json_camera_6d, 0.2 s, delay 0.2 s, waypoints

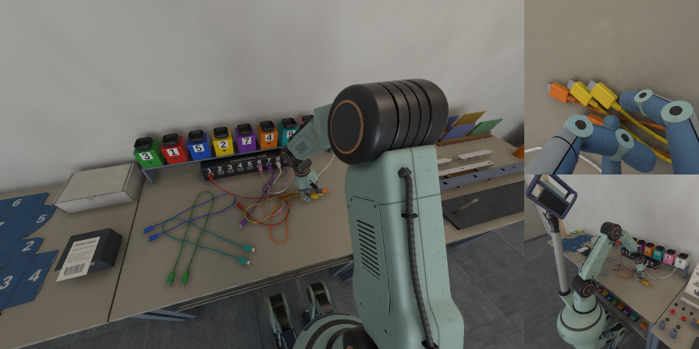R 208 83 746, 39 64 66, -92 20 35, 26, tips 0 28 102, 15 9 146, -15 9 146. Base. Camera 644, 0 -66 -75
{"arm": {"position": [0.208, 0.083, 0.746], "rotation": [-0.093, 0.744, -0.662, -0.915, 0.197, 0.351], "gripper": 0.026, "thumb": [0.000, 0.028, 0.102], "index": [0.015, 0.009, 0.146], "middle": [-0.015, 0.009, 0.146]}, "base": [0.000, 0.000, 0.000]}

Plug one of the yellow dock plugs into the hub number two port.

{"arm": {"position": [0.211, 0.093, 0.756], "rotation": [-0.095, 0.744, -0.661, -0.917, 0.193, 0.349], "gripper": 0.027, "thumb": [0.000, 0.028, 0.101], "index": [0.016, 0.008, 0.146], "middle": [-0.015, 0.009, 0.146]}, "base": [0.000, 0.000, 0.000]}
